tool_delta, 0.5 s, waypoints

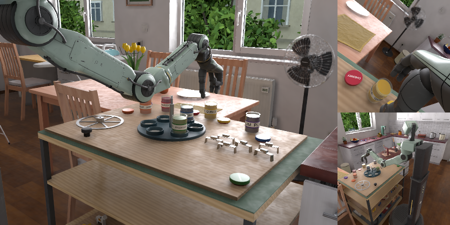R 181 314 1451, 4 100 7, 60 -8 80, 72, tips 20 11 149, 31 102 150, 8 101 150, -13 49 80. Base. Camera 457, 0 27 96, 100 -1 0

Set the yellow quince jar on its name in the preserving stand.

R504531519509499508500t500499500i500499500m500500500r500500500 B500500501
